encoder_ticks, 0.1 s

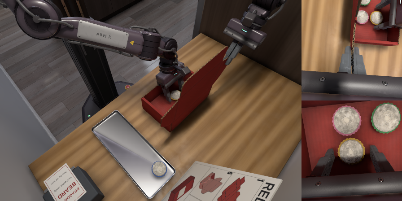R joints 33 -3 -71 50 -23 -56 90, 477 81 828, 31 0 -95, -1 -100 0, 66. L joints 64 32 -75 45 -73 12 9, 579 217 983, -4 -45 -89, -100 0 5, 2. Torso joints 933. Base. Camera 743 -278 1448, -42 36 -84, 69 72 -4
2422,2010,1244,2622,1783,1408,3075,66,2779,2413,1190,2558,1219,2182,2147,2,933,0,0,2048

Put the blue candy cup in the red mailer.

2414,2034,1275,2696,1750,1357,3084,66,2779,2412,1190,2556,1218,2182,2146,0,933,0,0,2048
